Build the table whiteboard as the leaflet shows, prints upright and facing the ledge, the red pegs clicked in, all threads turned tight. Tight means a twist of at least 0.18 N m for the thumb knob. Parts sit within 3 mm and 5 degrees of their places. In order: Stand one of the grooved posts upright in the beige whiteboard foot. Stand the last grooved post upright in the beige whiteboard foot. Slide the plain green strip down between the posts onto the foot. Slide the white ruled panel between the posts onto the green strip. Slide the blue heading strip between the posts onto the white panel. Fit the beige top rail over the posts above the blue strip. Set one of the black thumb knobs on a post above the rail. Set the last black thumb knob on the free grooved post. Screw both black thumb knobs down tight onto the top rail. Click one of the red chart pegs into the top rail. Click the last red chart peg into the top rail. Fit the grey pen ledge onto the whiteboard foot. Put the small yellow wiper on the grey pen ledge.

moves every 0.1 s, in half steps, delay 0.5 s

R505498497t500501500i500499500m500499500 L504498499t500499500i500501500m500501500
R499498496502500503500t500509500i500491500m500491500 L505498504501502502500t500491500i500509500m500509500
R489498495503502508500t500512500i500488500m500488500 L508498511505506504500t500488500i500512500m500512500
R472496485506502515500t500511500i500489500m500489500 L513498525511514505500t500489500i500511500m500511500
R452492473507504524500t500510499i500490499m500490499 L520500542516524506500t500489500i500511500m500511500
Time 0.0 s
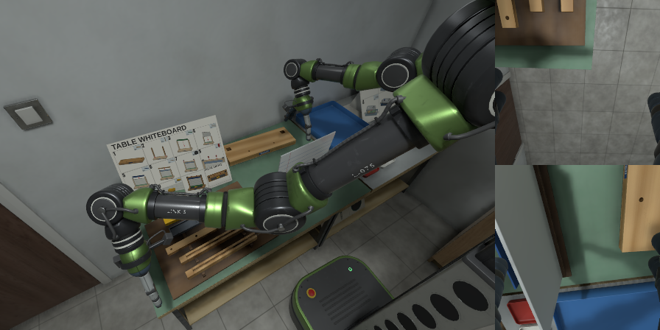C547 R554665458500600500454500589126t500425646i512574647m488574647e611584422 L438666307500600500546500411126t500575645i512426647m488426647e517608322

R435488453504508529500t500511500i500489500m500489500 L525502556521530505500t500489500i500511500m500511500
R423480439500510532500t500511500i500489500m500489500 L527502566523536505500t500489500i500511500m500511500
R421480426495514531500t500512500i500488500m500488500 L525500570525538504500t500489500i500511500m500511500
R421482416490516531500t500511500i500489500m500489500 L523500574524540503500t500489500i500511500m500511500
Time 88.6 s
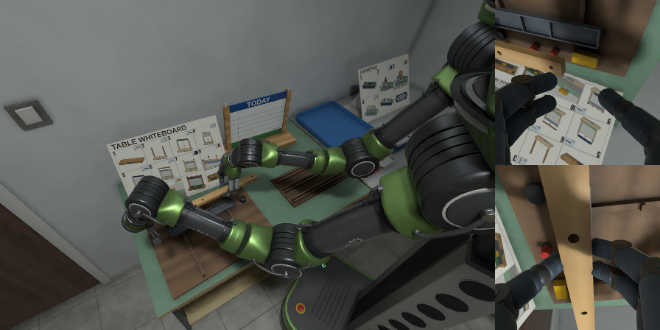C547 R480686394476596485554500416020t500481645i512518647m488518646e589641388 L432669349503587548417529453037t500528645i512473646m488473646e526642312

R551426609
R550424607500502500500
R550422607
R552420605500504500500
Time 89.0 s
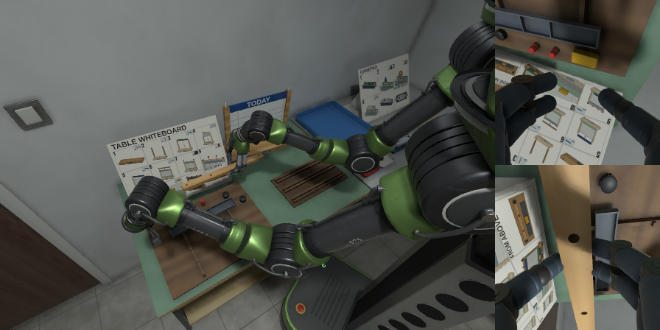C547 R487675414474595483554499416020t500481645i512518647m488518646e594643395 L432669349503587548417529453037t500528645i512473646m488473646e525642312

R552420607
R552420607498504498500
R550422607500504498500
R551426609499504496500
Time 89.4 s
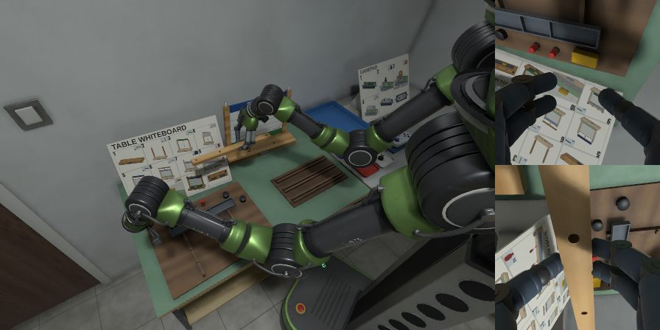C547 R495663432474595483553499415020t500481645i512518647m488518646e596643402 L432669349503587548417529453037t500528645i512473646m488473646e525642312

R551430611499504496500
R552438615499506496500
R550446617501506496500
R550460619501508494500
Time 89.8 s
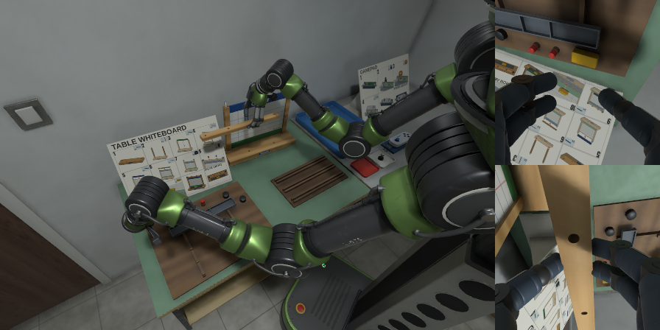C547 R503650450474595483551498414020t500481645i512518647m488518646e594641410 L432669349503587548417529453037t500528645i512473646m488473646e525642312

R548474618501508494500
R541494603501508494500
R532510582503506495500
R521518551
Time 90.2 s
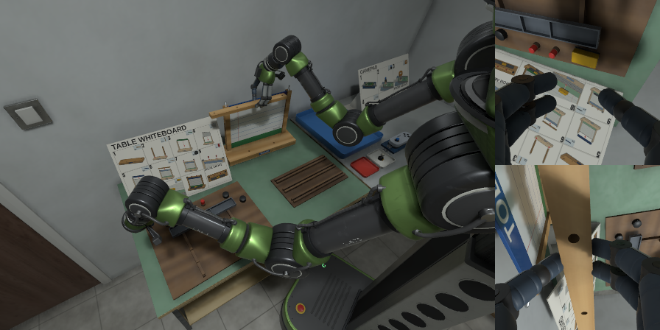C547 R511639469475595483548497413020t500481645i512518647m488518646e591636421 L432669349503587548417529453037t500528645i512473646m488473646e526642312

R512518524
hold
R504506499
hold
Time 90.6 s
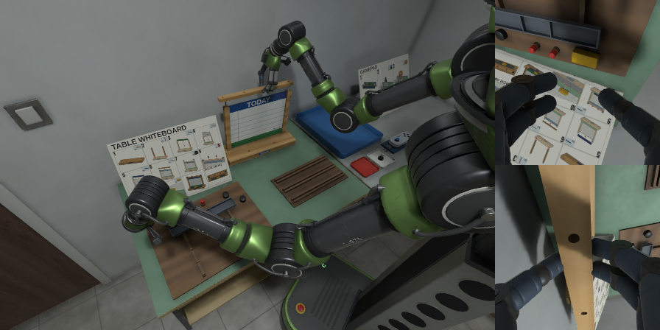C547 R518636487478596485545496411020t500481645i512518647m488518646e591631431 L432669349503587548417529453037t500528645i512473646m488473646e526642312

hold
R502498500
hold
hold
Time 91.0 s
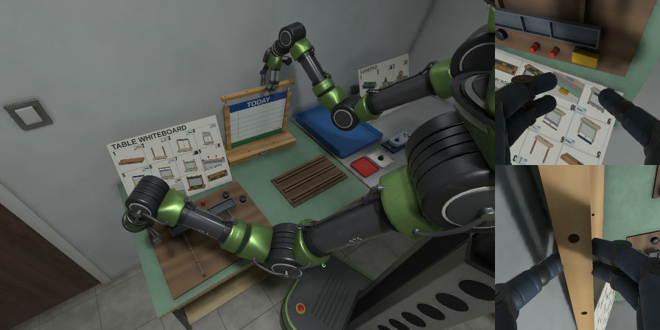C547 R520638492479597486544496410020t500481645i512518647m488518646e592630434 L432669349503587548417529453037t500528645i512473646m488473646e526642312

hold
R502496498
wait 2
R502498498
R502500498
R502502498
R502504498
R502508498
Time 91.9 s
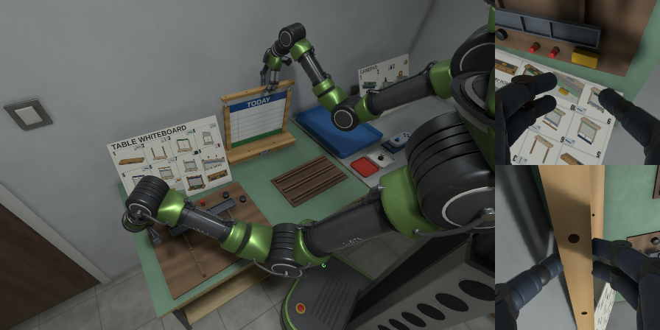C547 R520639492479597486544496410020t500481645i512518647m488518646e592630433 L432669349503587548417529453037t500528645i512473646m488473646e526642312

R502512498
R502512500
R502510500
R502506500t500515495
hold
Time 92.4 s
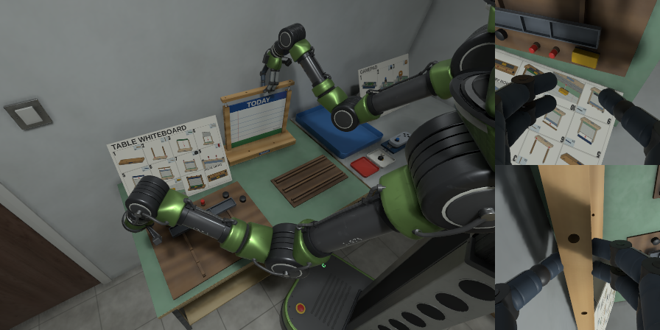C547 R520639492479597486544496410020t500481645i512518647m488518646e592630433 L432669349503587548417529453037t500528645i512473646m488473646e526642312

hold
hold
R502504500
R504508499
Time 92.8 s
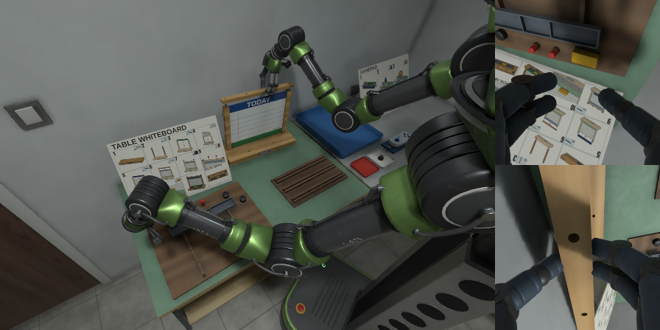C547 R520641492479597486544497410020t500481645i512518647m488518646e593631432 L432669349503587548417529453037t500528645i512473646m488473646e526642312

R504516499
R504518497
R502520498
R502516498t500511496i500489496m500490496
Rt500504499i500496499m500497499
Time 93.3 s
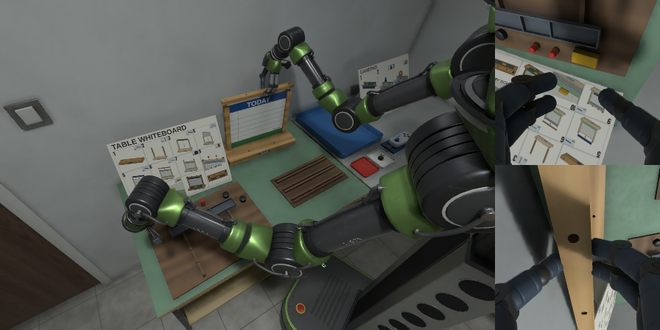C547 R520642492479597486544496410020t500481645i512518647m488518646e593631432 L432669349503587548417529453037t500528645i512473646m488473646e526642312

R502502500t500499500i500501500m500501500
Rt500498500i500502500m500502500
Rt500497500i500503500m500503500
Rt500496500i500504500m500504500
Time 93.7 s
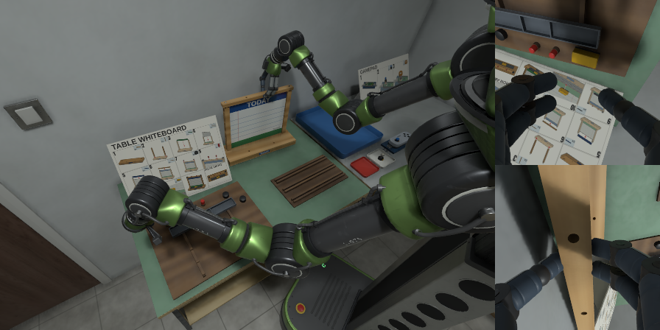C547 R520645492479597486544496410021t500481645i512518647m488518646e594632431 L432669349503587548417529453037t500528645i512473646m488473646e526642312

Rt500494500i500506500m500505500
Rt500496500
hold
hold
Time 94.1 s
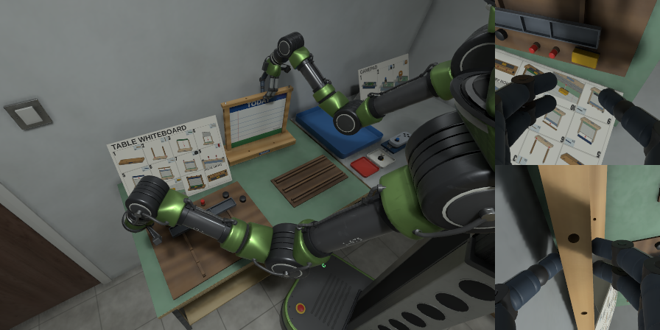C547 R520646492479597486544496410025t500478645i512520647m488520647e594633431 L432669349503587548417529453037t500528645i512473646m488473646e526642312

hold
hold
R502490500
R504480497t500499500i500501499m500501500
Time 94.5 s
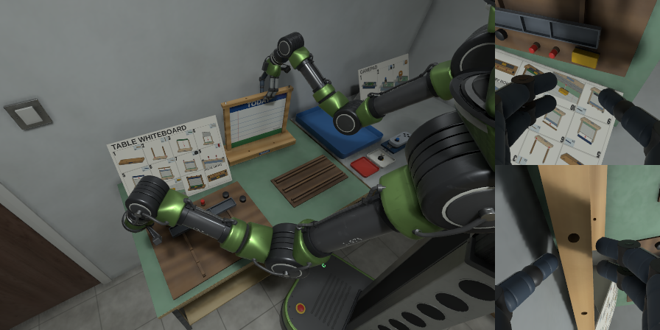C547 R520646492479597486544496410035t500473645i512525647m488525647e594633431 L432669349503587548417529453037t500528645i512473646m488473646e526642312

R504464485
R505454469504500497500i500501500
R504460439505500495500m500501500
R504474412509500492500
R498504393509500492500
R491530386509500492500
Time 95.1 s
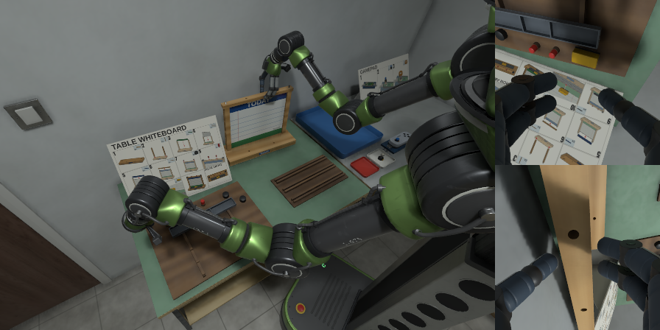C547 R520645492479597486544497410037t500472645i512526647m488526647e594632431 L432669349503587548417529453037t500528645i512473646m488473646e526642312

R485554387507500493500
R480566390507498493500
R478572394505498493500
R474576395505498493500
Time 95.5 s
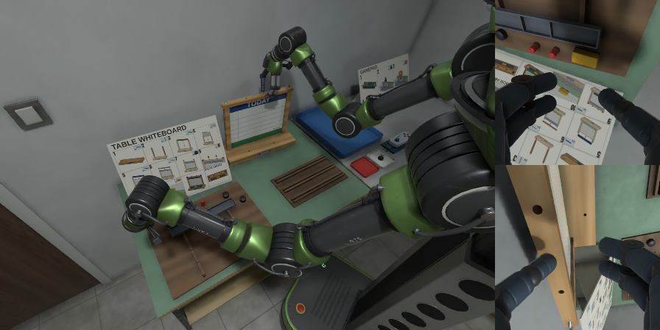C547 R520639482481598490543499410038t500472645i512527647m488527647e593633428 L432669349503587548417529453037t500528645i512473646m488473646e526642312

R474576395505498493500
R472576395
R472572395503496495500
R468570394503496493500
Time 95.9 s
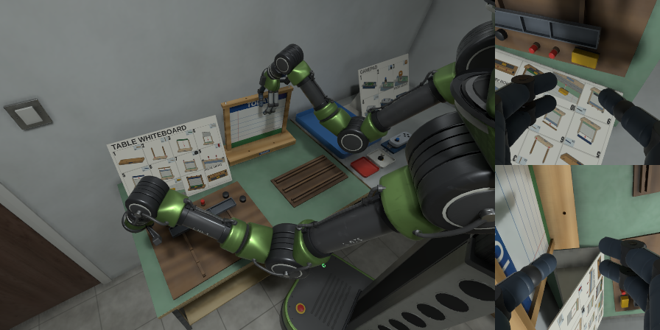C547 R517647463485599494544501410038t500472645i512527647m488527647e595640416 L432669349503587548417529453037t500528645i512473646m488473646e526642312

R468572394503496493500
R466572396503496493500
R465574398503496493500
R465576400501494494500
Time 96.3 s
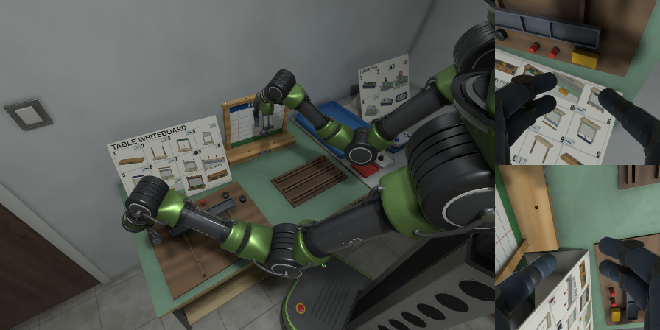C547 R513660446489599497545502411038t500472645i512527647m488527647e598644405 L432669349503587548417529453037t500528645i512473646m488473646e525642312

R464580405501494494500
R465584409501496494500
R465584415501496494500
R468580420
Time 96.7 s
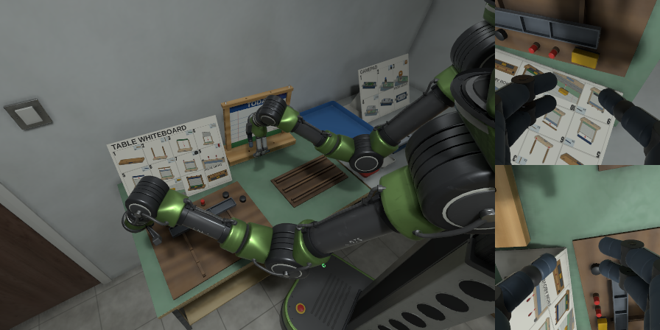C547 R507673428493600499547502412038t500472645i512527647m488527647e599646398 L432669349503587548417529453037t500528645i512473646m488473646e525642312

R475566437500496498500
R482546454500498498500
R492526475
R496510488
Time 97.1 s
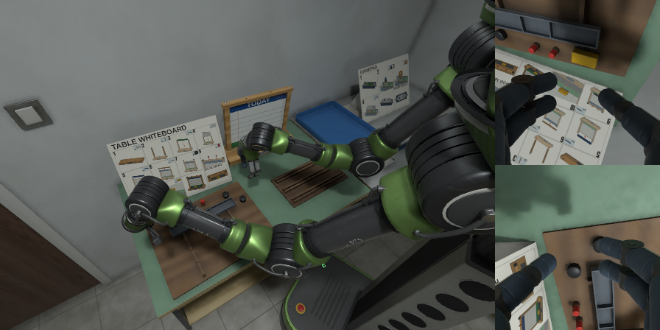C547 R500686412498600500549501413038t500472645i512527647m488527647e597645393 L432669349503587548417529453037t500528645i512473646m488473646e525642312

hold
hold
hold
hold
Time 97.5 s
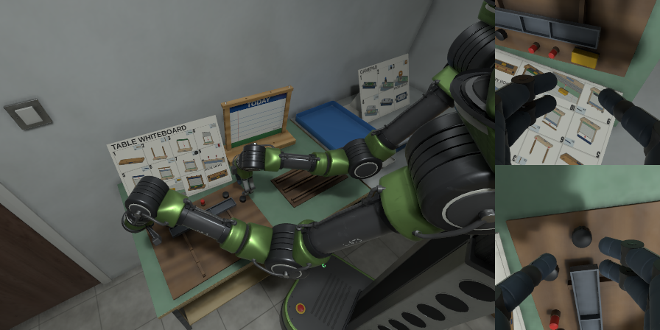C547 R496697402500600500551500414038t500472645i512527647m488527647e592643389 L432669349503587548417529453037t500528645i512473646m488473646e525642312

hold
R504500501
hold
hold
R502498502
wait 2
R504512501
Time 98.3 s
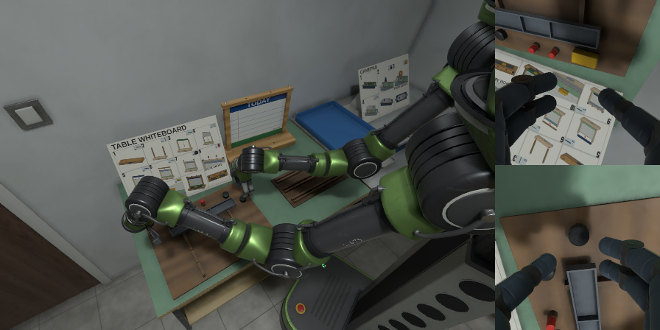C547 R496698401500600500551500414038t500472645i512527647m488527647e591642388 L432669349503587548417529453037t500528645i512473646m488473646e525642312

R504528501
R504548501
R504558501
R504556501
R504550499
R502536500
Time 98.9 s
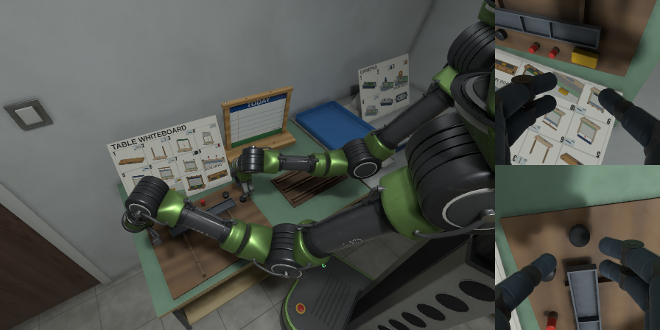C547 R496699401500600500551500414038t500472645i512527647m488527647e591642389 L432669349503587548417529453037t500528645i512473646m488473646e525642312

R502526500
R502514500
hold
hold
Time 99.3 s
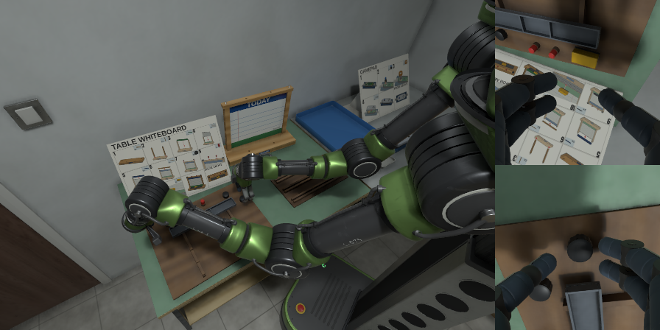C547 R496708401501600500551500414038t500472645i512527647m488527647e591642389 L432669349503587548417529453037t500528645i512473646m488473646e525642312

Rt500504500i500495500m500496500
Rm500495500
Rt500505500i500494500m500495500
Rt500504500i500494500m500495500
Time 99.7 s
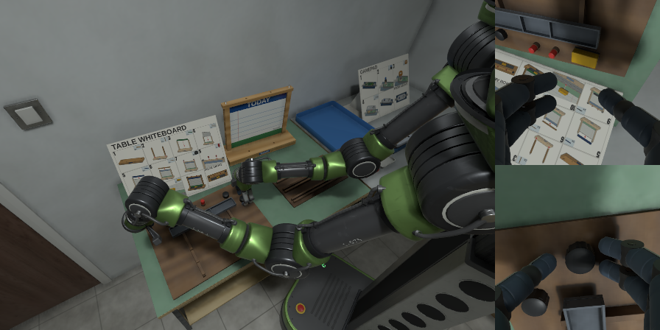C547 R496713401500600500551500414038t500472645i512527647m488527647e590641389 L432669349503587548417529453037t500528645i512473646m488473646e525642312

Rt500504500i500494500m500495500
Rt500504500i500494500m500495500
Rt500504500i500494500m500495500
Rt500499500i500494500m500495500
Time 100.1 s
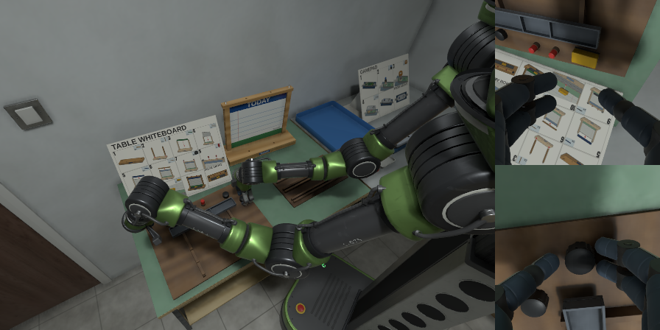C547 R496713401500600500551500414031t500475645i512524647m488524647e590641389 L432669349503587548417529453037t500528645i512473646m488473646e525642312

Rt500503499i500497499m500497499
Rt500509497i500495497m500495498
Rt500515495i500493496m500492497
Ri500492496m500492496
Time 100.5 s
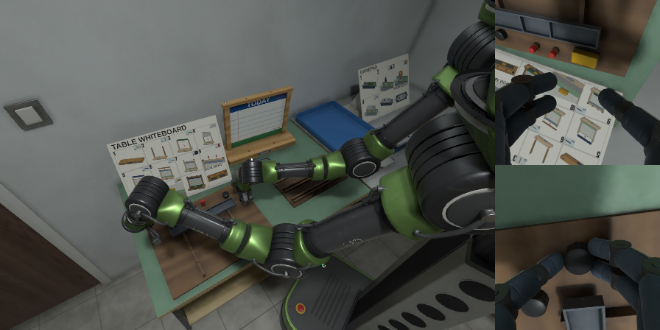C547 R496713401500600500551500414022t500479645i512518647m488519647e590641389 L432669349503587548417529453037t500528645i512473646m488473646e525642312

Ri500490496m500490496
R502492502i500490497m500489496
R502484502
R502468502
